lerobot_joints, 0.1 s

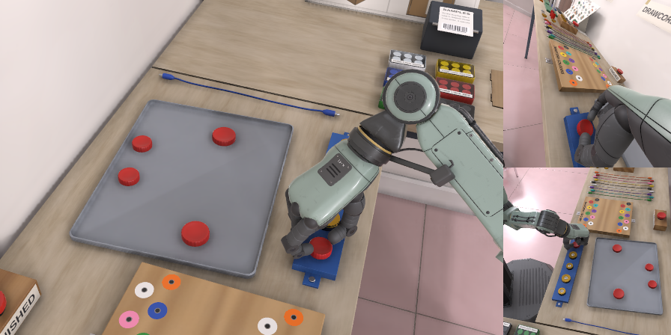R joints 47 -6 124 36 -102 -59, 395 -158 21, 1 0 -100, 91 42 0, 16, tips 22 31 129, 23 79 130, 8 54 76, -13 52 68. Torso joints 618. Camera 563 356 681, -8 -72 -69, -100 6 5
{"j1.pos": 47.0, "j2.pos": -6.4, "j3.pos": 124.3, "j4.pos": 35.9, "j5.pos": -101.8, "j6.pos": -59.2, "grip.pos": 14, "thumb_x.pos": 22.0, "thumb_y.pos": 31.3, "thumb_z.pos": 128.7, "index_x.pos": 23.1, "index_y.pos": 79.5, "index_z.pos": 130.4, "middle_x.pos": 7.8, "middle_y.pos": 53.9, "middle_z.pos": 75.6, "ring_x.pos": -13.3, "ring_y.pos": 51.9, "ring_z.pos": 67.6, "t1.pos": 618.2}

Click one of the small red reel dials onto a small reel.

{"j1.pos": 46.7, "j2.pos": -7.0, "j3.pos": 122.4, "j4.pos": 35.5, "j5.pos": -100.0, "j6.pos": -60.4, "grip.pos": 1, "thumb_x.pos": 23.5, "thumb_y.pos": 47.2, "thumb_z.pos": 122.5, "index_x.pos": 26.0, "index_y.pos": 62.1, "index_z.pos": 122.8, "middle_x.pos": 7.8, "middle_y.pos": 53.9, "middle_z.pos": 75.5, "ring_x.pos": -13.3, "ring_y.pos": 51.9, "ring_z.pos": 67.6, "t1.pos": 617.4}
